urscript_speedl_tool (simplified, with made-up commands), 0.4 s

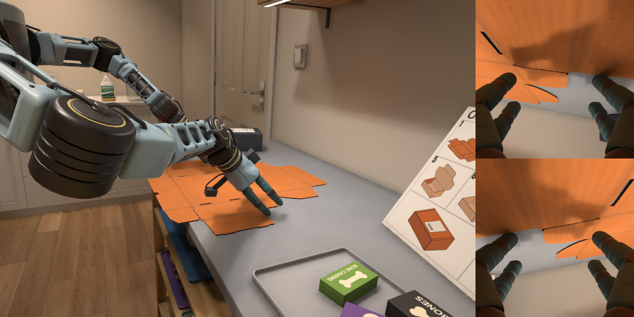R 69 300 720, 57 72 40, -40 -19 90, 78, tips 18 -47 131, 19 48 131, -19 48 131, -19 -48 131. L -76 301 1029, 67 73 11, -34 18 92, 80, tips 17 48 131, 19 -49 131, -19 -49 131, -19 49 131. Base. Camera 335, 1 28 96, 100 -3 0

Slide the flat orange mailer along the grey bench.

right: speedl(in_tool([0.083, 0.005, -0.076, 0.00, 0.13, 0.00]), a=5)
right: rq_move(83)
right: set_thumb([0.000, 0.016, 0.002])
right: set_index([0.000, -0.011, 0.002])
right: set_middle([0.000, -0.011, 0.002])
right: set_ring([0.000, 0.011, 0.002])
left: speedl(in_tool([0.060, -0.002, -0.058, -0.01, 0.09, -0.03]), a=5)
left: rq_move(68)
left: set_thumb([0.002, 0.004, 0.001])
left: set_index([0.000, 0.000, 0.000])
left: set_middle([0.000, 0.000, 0.000])
left: set_ring([0.000, 0.000, 0.000])
set_base([0.000, 0.000, 0.000])
